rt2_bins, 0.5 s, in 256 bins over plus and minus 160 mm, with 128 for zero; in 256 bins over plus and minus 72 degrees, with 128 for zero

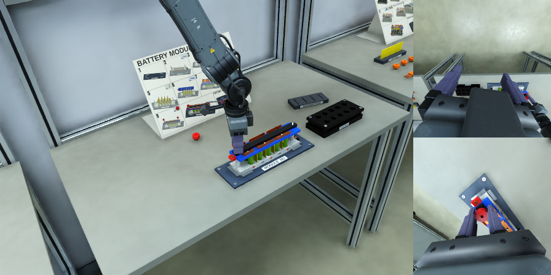R 45 -421 106, 0 1 -100, -96 28 0, 27. L 319 -39 328, 0 0 -100, 0 -100 0, 94. Base. Camera 795 -750 747, -77 24 -59, 35 93 -8

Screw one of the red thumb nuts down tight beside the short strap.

0 128 128 129 127 127 29 208 128 128 128 128 128 128 0 128 128 128
